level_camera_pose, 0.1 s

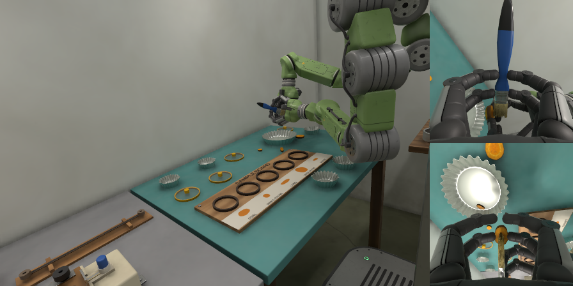R 292 289 1119, -17 98 -12, 59 0 -80, 7, tips 18 -13 128, 18 10 126, -18 17 130, -18 -18 130. L 225 228 1083, -59 1 80, 34 -90 27, 10, tips 18 15 130, 18 -11 130, -18 -17 130, -18 19 130. Base. Camera 413, -5 30 95, 99 15 0
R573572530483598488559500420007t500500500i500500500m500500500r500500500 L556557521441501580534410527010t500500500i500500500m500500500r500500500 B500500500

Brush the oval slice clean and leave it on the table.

Rm500491497r500509496 L555557520441501580534410527000t500495497i496510494m496507496r496489496
